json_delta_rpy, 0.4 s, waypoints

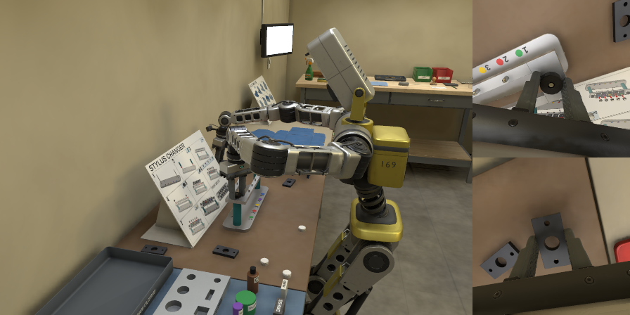R 640 -318 47, 17 -2 -98, -11 -99 0, 37. L 409 183 130, 0 0 -100, 60 80 0, 31. Base. Camera 86 1332 707, 26 -90 -35, -96 -27 0

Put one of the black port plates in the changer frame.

{"right": {"position": {"x": -0.2, "y": 0.2, "z": 0.5}, "grip": 0.00}, "left": {"position": {"x": -0.7, "y": 0.7, "z": 1.3}, "rotation": {"roll": 0.0, "pitch": 0.0, "yaw": 5.5}, "grip": 0.40}, "base": {"forward": -0.2, "left": 0.0, "turn_left": 0.0}}
